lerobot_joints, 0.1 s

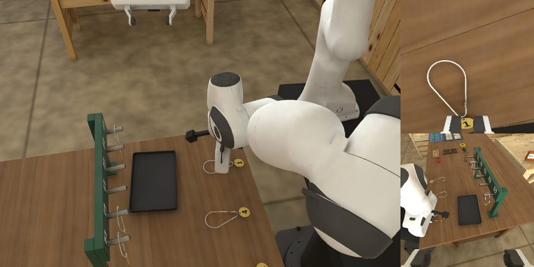R joints -10 0 1 113 54 79 71, 618 -295 364, 7 80 -60, 99 -11 -2, 80. L joints 2 42 51 114 -42 47 -115, 437 -98 41, -4 0 -100, -21 -98 1, 13. Camera 561 531 856, -6 -66 -75, -100 9 0
{"right_j1.pos": -9.6, "right_j2.pos": 0.1, "right_j3.pos": 0.5, "right_j4.pos": 113.0, "right_j5.pos": 54.3, "right_j6.pos": 79.1, "right_j7.pos": 70.9, "right_grip.pos": 100, "left_j1.pos": 1.9, "left_j2.pos": 42.0, "left_j3.pos": 50.5, "left_j4.pos": 114.0, "left_j5.pos": -42.3, "left_j6.pos": 46.8, "left_j7.pos": -115.1, "left_grip.pos": 16}

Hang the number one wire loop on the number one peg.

{"right_j1.pos": -9.6, "right_j2.pos": 0.1, "right_j3.pos": 0.5, "right_j4.pos": 113.0, "right_j5.pos": 54.3, "right_j6.pos": 79.1, "right_j7.pos": 70.9, "right_grip.pos": 100, "left_j1.pos": 3.0, "left_j2.pos": 43.8, "left_j3.pos": 48.6, "left_j4.pos": 113.9, "left_j5.pos": -44.0, "left_j6.pos": 44.6, "left_j7.pos": -114.0, "left_grip.pos": 16}
